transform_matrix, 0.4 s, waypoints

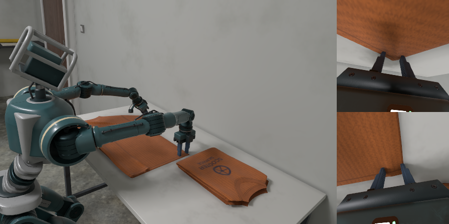R 621 -241 814, 0 -1 -100, 100 0 0, 42. L 746 254 818, 55 0 -83, 1 100 0, 40. Base. Camera -230 -1034 1491, 63 69 -37, 76 -65 8
right matrix: 0.000 1.000 -0.002 0.621 1.000 0.000 -0.009 -0.241 -0.009 -0.002 -1.000 0.814; gripper: 0.042
left matrix: -0.834 0.014 0.551 0.746 0.014 1.000 -0.004 0.254 -0.551 0.004 -0.835 0.818; gripper: 0.040
base: 0.000 0.000 0.000

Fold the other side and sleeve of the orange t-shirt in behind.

right matrix: -0.001 1.000 -0.003 0.616 1.000 0.001 -0.009 -0.241 -0.009 -0.003 -1.000 0.811; gripper: 0.030
left matrix: -0.838 0.014 0.546 0.747 0.019 1.000 0.003 0.254 -0.546 0.013 -0.838 0.815; gripper: 0.031
